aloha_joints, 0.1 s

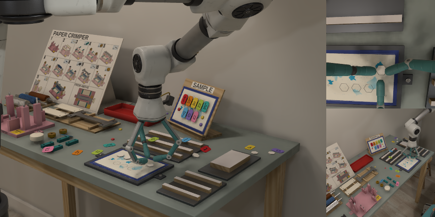R joints 92 28 -122 98 -94 56 8, 451 -56 5, 2 4 -100, -45 -89 -5, 19, tips 0 -16 167, 13 8 167, -14 8 167. Torso joints 455. Base. Camera -344 -830 510, 71 64 -29, 67 -74 0
[1.600, 0.497, -2.137, 1.716, -1.649, 0.972, 0.139, 0.11, 0.000, -0.016, 0.167, 0.013, 0.008, 0.167, -0.014, 0.008, 0.167, 0.455, 0.000, 0.000, 0.000]

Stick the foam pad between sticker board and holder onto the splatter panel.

[1.608, 0.499, -2.133, 1.720, -1.639, 0.982, 0.143, 0.11, 0.000, -0.017, 0.167, 0.015, 0.009, 0.167, -0.015, 0.008, 0.167, 0.455, 0.000, 0.000, 0.000]
